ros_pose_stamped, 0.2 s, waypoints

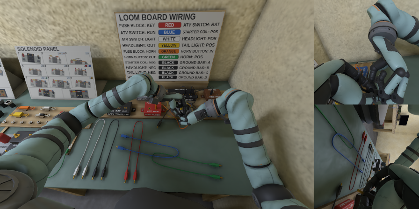R 445 1 116, 46 55 -70, -77 64 0, 1, tips 13 29 91, 16 47 91, 5 38 52. L 448 6 137, -31 -46 -83, -67 73 -15, 1, tips 13 -29 105, 14 -48 105, 6 -38 53. Base. Head 14 43. Camera 120 20 545, 64 18 -74, 24 -97 -2
right_pose: {position: {x: 0.4449, y: 0.0010, z: 0.1164}, orientation: {x: -0.390, y: 0.834, z: 0.163, w: 0.354}}
right_gripper: {position: 0.0012}
right_thumb: {thumb_x: 0.0127, thumb_y: 0.0285, thumb_z: 0.0905}
right_index: {index_x: 0.0160, index_y: 0.0469, index_z: 0.0910}
right_middle: {middle_x: 0.0055, middle_y: 0.0377, middle_z: 0.0525}
left_pose: {position: {x: 0.4475, y: 0.0060, z: 0.1373}, orientation: {x: 0.328, y: -0.898, z: 0.171, w: 0.237}}
left_gripper: {position: 0.0013}
left_thumb: {thumb_x: 0.0131, thumb_y: -0.0292, thumb_z: 0.1048}
left_index: {index_x: 0.0140, index_y: -0.0483, index_z: 0.1049}
left_middle: {middle_x: 0.0057, middle_y: -0.0380, middle_z: 0.0530}
base: {forward: 0.0000, left: 0.0000, turn_left: 0.000}
head: {pan: 0.243, tilt: 0.751}

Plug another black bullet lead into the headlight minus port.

right_pose: {position: {x: 0.4450, y: 0.0011, z: 0.1163}, orientation: {x: -0.390, y: 0.834, z: 0.163, w: 0.354}}
right_gripper: {position: 0.0021}
right_thumb: {thumb_x: 0.0127, thumb_y: 0.0284, thumb_z: 0.0903}
right_index: {index_x: 0.0159, index_y: 0.0478, index_z: 0.0909}
right_middle: {middle_x: 0.0055, middle_y: 0.0378, middle_z: 0.0524}
left_pose: {position: {x: 0.4475, y: 0.0059, z: 0.1373}, orientation: {x: 0.327, y: -0.899, z: 0.171, w: 0.237}}
left_gripper: {position: 0.0000}
left_thumb: {thumb_x: 0.0139, thumb_y: -0.0435, thumb_z: 0.1001}
left_index: {index_x: 0.0156, index_y: -0.0375, index_z: 0.1005}
left_middle: {middle_x: 0.0057, middle_y: -0.0383, middle_z: 0.0525}
